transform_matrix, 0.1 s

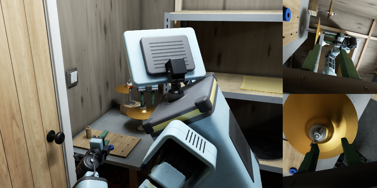R 360 -404 175, 0 -1 -100, -87 -49 1, 47. L 435 -4 148, 8 -99 8, 0 8 100, 40. Base. Camera -47 956 726, 29 -90 -33, -95 -30 -2
right matrix: 0.488 -0.873 0.000 0.360 -0.873 -0.488 -0.013 -0.404 0.011 0.006 -1.000 0.175; gripper: 0.047
left matrix: 0.997 -0.002 0.081 0.435 0.081 0.078 -0.994 -0.004 -0.004 0.997 0.078 0.148; gripper: 0.040
base: 0.000 0.000 0.000

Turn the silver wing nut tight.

right matrix: 0.555 -0.832 0.001 0.382 -0.831 -0.555 -0.013 -0.414 0.011 0.006 -1.000 0.175; gripper: 0.048
